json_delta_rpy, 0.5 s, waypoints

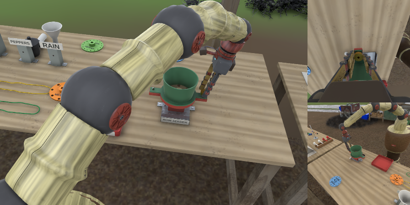R 672 -438 120, 1 20 -98, -99 12 1, 30. Camera -123 -202 829, 71 -3 -71, 1 -100 5

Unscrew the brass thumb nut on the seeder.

{"arm": {"position": {"x": 2.6, "y": 0.6, "z": -1.3}, "rotation": {"roll": 0.1, "pitch": -0.6, "yaw": 42.6}, "grip": 0.34}}
